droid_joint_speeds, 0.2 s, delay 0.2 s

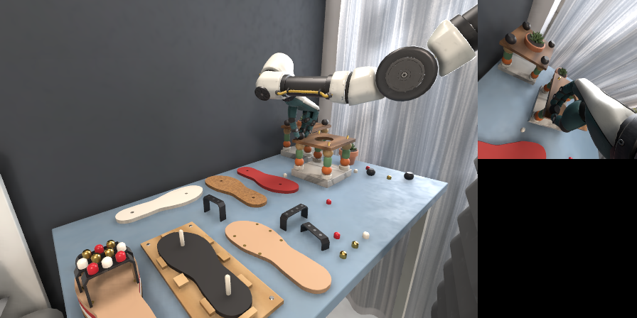R joints 43 2 49 -34 -106 110, 528 -351 147, 0 -1 -100, -44 -90 1, 15, tips 10 31 123, 25 59 125, 8 63 126, -10 43 56, -22 42 51. Torso joints 439. Base. Camera 234 409 346, 55 -77 -33, -82 -57 -4

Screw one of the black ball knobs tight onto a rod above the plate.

[-0.24, 0.00, 0.43, -0.09, 0.18, -0.60, 0.82, -0.043, -0.087, 0.026, 0.011, 0.047, 0.015, 0.005, 0.056, 0.020, 0.000, 0.000, 0.000, 0.000, 0.000, 0.000, 0.000, 0.000, 0.000, 0.00]
